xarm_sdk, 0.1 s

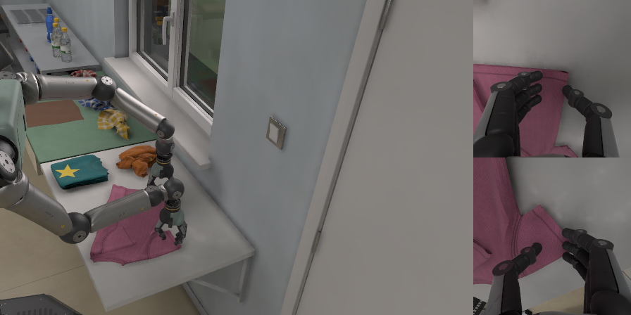R 606 -60 794, 0 0 -100, 96 -29 0, 33, tips 0 -26 145, 23 25 147, 0 24 146, -23 24 146. L 617 231 794, -3 1 -100, 96 -29 -3, 32, tips 0 26 145, 23 -24 146, 0 -24 146, -23 -24 146. Base. Camera 321 -1327 2049, 31 77 -55, 95 -29 12
right.set_servo_cartesian([606.5, -60.5, 794.1, 180.0, 0.0, 73.1])
right.set_gripper_position(221)
right.move_thumb(0.0, -26.1, 144.9)
right.move_index(23.0, 24.6, 146.6)
right.move_middle(0.0, 24.5, 146.3)
right.move_ring(-23.0, 24.2, 146.5)
left.set_servo_cartesian([617.2, 230.7, 793.6, -178.1, 0.2, 73.1])
left.set_gripper_position(219)
left.move_thumb(0.0, 25.9, 144.7)
left.move_index(23.0, -24.0, 146.3)
left.move_middle(0.0, -24.3, 146.3)
left.move_ring(-23.0, -24.5, 146.2)
base.move(0.0, 0.0, 0.0)

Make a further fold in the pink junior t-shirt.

right.set_servo_cartesian([606.5, -59.8, 789.2, 180.0, 0.1, 73.1])
right.set_gripper_position(220)
right.move_thumb(0.0, -25.8, 144.8)
right.move_index(23.0, 24.1, 146.4)
right.move_middle(0.0, 24.4, 146.4)
right.move_ring(-23.0, 24.0, 146.5)
left.set_servo_cartesian([617.6, 230.3, 789.3, -178.1, 0.2, 73.1])
left.set_gripper_position(218)
left.move_thumb(0.0, 25.8, 144.8)
left.move_index(23.0, -24.3, 146.4)
left.move_middle(0.0, -24.2, 146.4)
left.move_ring(-23.0, -24.2, 146.2)
